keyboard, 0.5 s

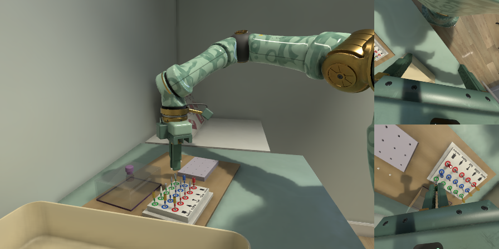R -32 242 554, -1 100 0, 40 0 -92, 7. L 273 16 189, 0 100 0, 40 0 -92, 110. Base. Camera 335, 0 24 97, 100 0 0

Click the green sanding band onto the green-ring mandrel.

R> x7
